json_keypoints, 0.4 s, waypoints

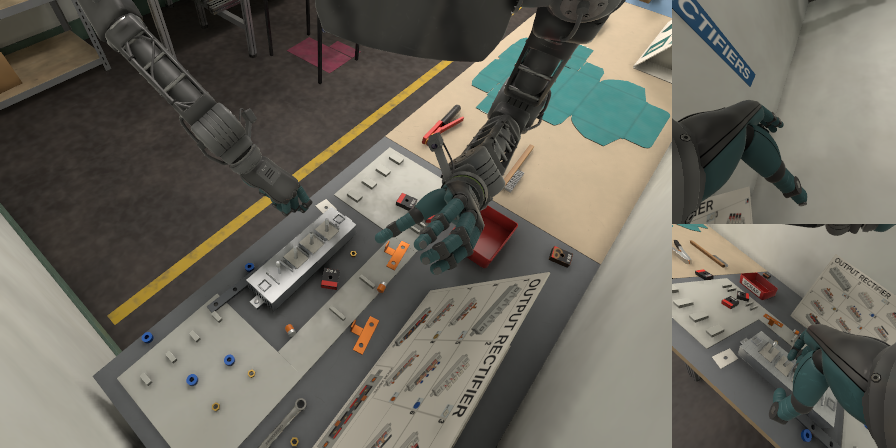R 254 -165 114, -10 2 -99, 18 98 0, 32, tips 16 14 108, 16 79 109, 6 44 74, -10 40 66. L 460 92 395, 77 -61 -15, -50 -44 -75, 96, tips 15 12 123, 21 -106 124, 4 -106 125, -13 -107 122. Base. Camera 745 87 805, -56 -16 -81, -30 95 3
{"right": {"points": [266.6, -166.9, 233.5, 249.6, -190.2, 114.1, 258.8, -139.0, 114.1], "thumb": [15.8, 14.4, 107.8], "index": [15.5, 79.1, 109.0], "middle": [6.2, 43.5, 74.0], "ring": [-9.6, 40.0, 66.0]}, "left": {"points": [367.1, 166.2, 412.8, 431.1, 66.8, 351.3, 488.8, 118.1, 437.9], "thumb": [15.0, 12.0, 123.1], "index": [21.1, -105.7, 124.2], "middle": [4.0, -106.2, 125.3], "ring": [-12.6, -106.9, 121.5]}, "base": [0.0, 0.0, 0.000]}

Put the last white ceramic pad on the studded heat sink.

{"right": {"points": [245.4, -147.3, 230.4, 242.8, -177.1, 111.3, 225.0, -128.0, 110.8], "thumb": [15.7, 14.2, 107.9], "index": [15.3, 79.2, 108.6], "middle": [6.2, 43.6, 74.0], "ring": [-9.5, 40.0, 66.1]}, "left": {"points": [367.1, 166.5, 412.9, 431.0, 67.0, 351.4, 488.8, 118.3, 437.9]}}
